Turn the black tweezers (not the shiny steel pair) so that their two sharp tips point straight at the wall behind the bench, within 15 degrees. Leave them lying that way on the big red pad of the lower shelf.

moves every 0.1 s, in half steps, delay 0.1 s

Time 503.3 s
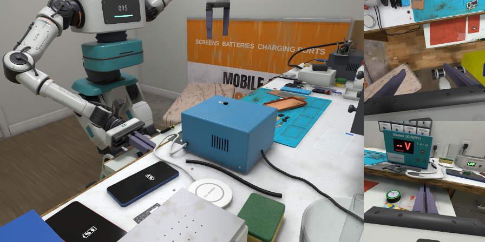C525 R486604412580526446444500417006e369543456 L542538568500600500437500422128e518468640

R555510464500502500500
R545510468498504498500
R538510471497502496500
R532508474497502496500
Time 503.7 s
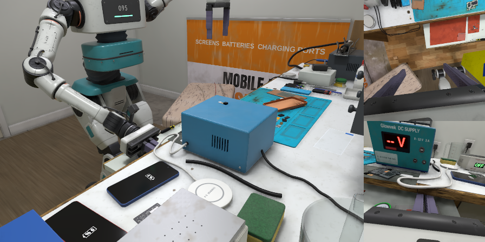C525 R498606404580525445443500418006e382548458 L542538568500600500437500422128e518468640

R526508477
R521506482500502498500
R513504492
hold
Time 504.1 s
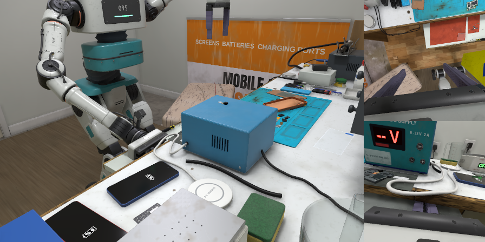C525 R504607400580523444443500418006e391551461 L542538568500600500437500422128e518468640

hold
hold
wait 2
R494502491
R489502486500504502500
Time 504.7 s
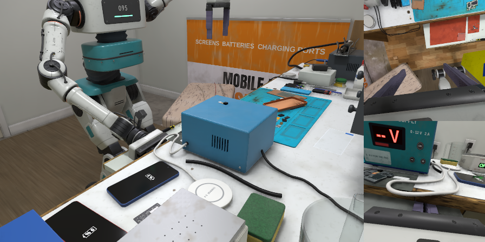C525 R504607400580523444443500418006e392551461 L542538568500600500437500422128e518468640

R488498488500506502500
R487498494500508502500
R487498496500512500500
R487498498500516500500
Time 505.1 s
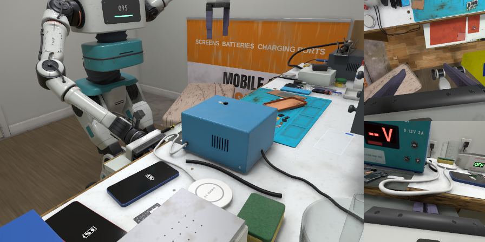C525 R501607397577525441439500421006e390551461 L542538568500600500437500422128e518468640

R485500497500518500500
R480500491500516502500
R476500488500510502500
R471498483500502502500
